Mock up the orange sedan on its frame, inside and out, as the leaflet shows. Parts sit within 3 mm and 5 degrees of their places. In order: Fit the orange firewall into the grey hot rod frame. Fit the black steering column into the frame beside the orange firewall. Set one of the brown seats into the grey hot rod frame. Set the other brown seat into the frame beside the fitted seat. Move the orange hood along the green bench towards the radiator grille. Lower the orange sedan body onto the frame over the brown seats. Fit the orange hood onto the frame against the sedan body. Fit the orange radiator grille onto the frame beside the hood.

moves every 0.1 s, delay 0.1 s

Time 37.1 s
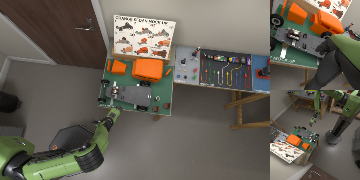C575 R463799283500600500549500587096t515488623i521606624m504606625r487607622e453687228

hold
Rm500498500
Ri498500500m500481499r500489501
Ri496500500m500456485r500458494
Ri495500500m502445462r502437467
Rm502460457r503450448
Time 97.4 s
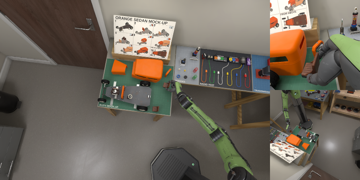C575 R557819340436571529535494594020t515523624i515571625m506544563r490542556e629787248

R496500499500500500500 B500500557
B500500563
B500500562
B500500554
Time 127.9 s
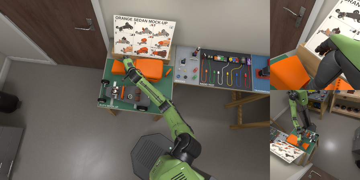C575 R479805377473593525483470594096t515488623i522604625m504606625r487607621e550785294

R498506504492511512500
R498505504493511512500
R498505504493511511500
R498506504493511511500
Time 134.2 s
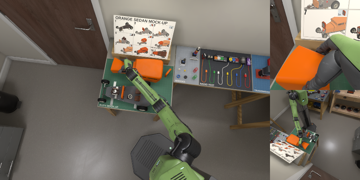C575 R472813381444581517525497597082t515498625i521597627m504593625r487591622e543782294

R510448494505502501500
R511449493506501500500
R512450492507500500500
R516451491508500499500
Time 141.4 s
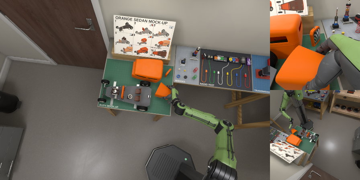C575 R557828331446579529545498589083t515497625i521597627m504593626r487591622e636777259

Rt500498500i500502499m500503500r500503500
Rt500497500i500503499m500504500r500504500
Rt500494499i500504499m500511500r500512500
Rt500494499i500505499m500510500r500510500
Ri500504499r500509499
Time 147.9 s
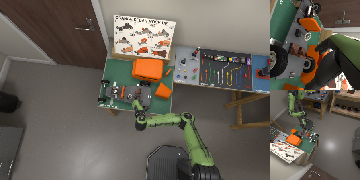C575 R508803303551570550424509564096t515488623i524606624m506606626r490540566e578775270

B500500546
R501500500 B500500533
B500500519
R501500501
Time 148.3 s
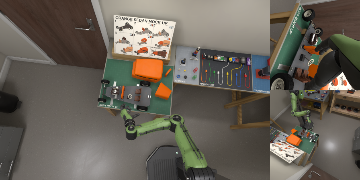C575 R490803291544570556416509554096t515488623i524606624m506606626r490540566e561775267

R501500501 B503500499
B508500496
B514500494
B519500492
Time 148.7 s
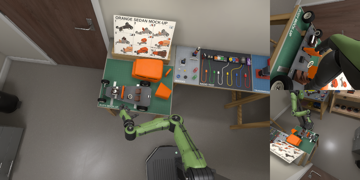C575 R489803292544570556417509555096t515488623i524606624m506606626r490540566e559775267

B524500490
B528500488
B532500487
B537499485
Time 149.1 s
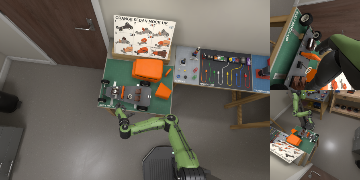C575 R482803294546570555418509557096t515488623i524606624m506606626r490540566e553775267

B541499483
B545499482
B549499482
B553499480
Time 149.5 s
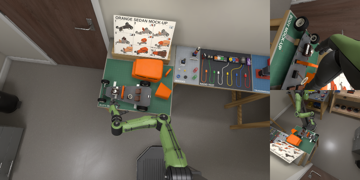C575 R471803299549570552421509561096t515488623i524606624m506606626r490540566e541775269

R500500500 B557499478
B560499477
B563498475
B565498474
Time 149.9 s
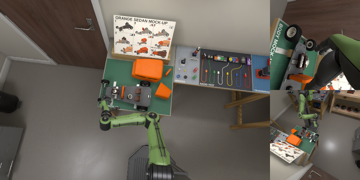C575 R454803308553570548426509567096t515488623i524606624m506606626r490540566e520775272

B568498474
B570498475
B572498473
B573498472
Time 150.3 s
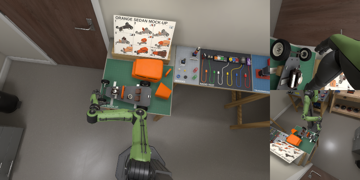C575 R439803317556570544431509572096t515488623i524606624m506606626r490540566e505775276

B574498471
R501500501 B575498471
B576498471
B576498470
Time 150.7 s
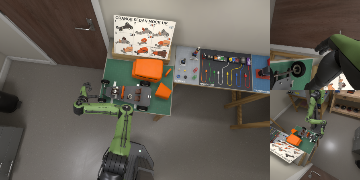C575 R422803330559570539438509578096t515488623i524606624m506606626r490540566e483775283

B576498470
R501500500500500500500 B576498471
B575498471
R500500500 B573498471
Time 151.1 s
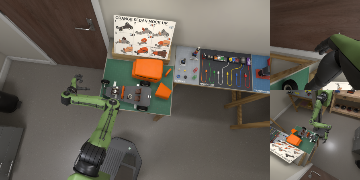C575 R403803346563570533446509584096t515488623i524606624m506606626r490540566e457775295

B572498472
B571498473
B568498473
B566498474
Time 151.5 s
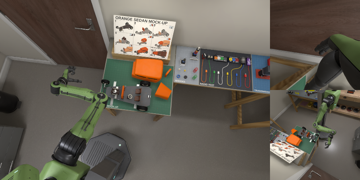C575 R390803359566570528452509587096t515488623i524606624m506606626r490540566e443775303

B564498476
B560498478
B557498479
B554498480
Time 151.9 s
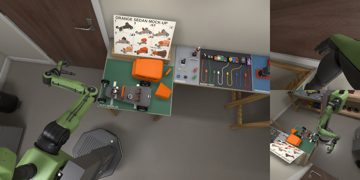C575 R379803373568570523459509591096t515488623i524606624m506606626r490540566e427775313

B551499482
R499499500 B546499484
B542499484
R501500499 B538499485
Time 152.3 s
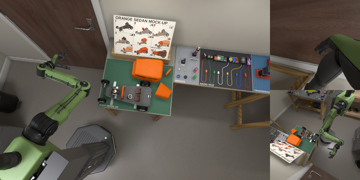C575 R370803385569570519464509593096t515488623i524606624m506606626r490540566e414775323

B534499488
B529499490
B525499492
B520499494
